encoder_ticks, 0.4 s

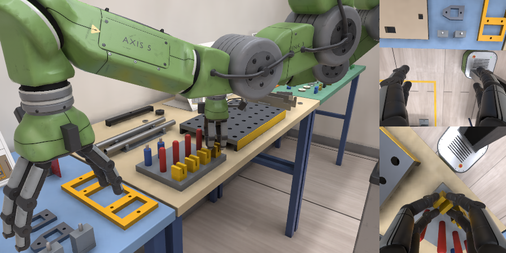R joints -42 -21 57 64 137 123 44, 360 54 919, 0 0 -100, -71 71 0, 11, tips 18 -13 147, 18 14 147, -18 14 147, -18 -14 147. L joints 66 -14 78 47 58 -145 82, 255 586 1052, 0 0 -100, 0 -100 0, 126, tips 18 74 147, 18 -74 147, -18 -74 147, -18 74 147. Torso joints 842. Base. Camera -111 759 1322, 58 -72 -38, -78 -63 -1
1570,1808,2696,2771,3610,3446,2552,11,18,-13,147,18,14,147,-18,14,147,-18,-14,147,2797,1890,2941,2583,2709,394,2984,126,18,74,147,18,-74,147,-18,-74,147,-18,74,147,842,0,0,2048

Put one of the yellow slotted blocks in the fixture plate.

1570,1808,2696,2771,3610,3446,2552,0,18,-4,144,18,3,143,-18,4,143,-18,-4,143,2797,1890,2941,2583,2709,394,2984,126,18,74,147,18,-74,147,-18,-74,147,-18,74,147,842,0,0,2048
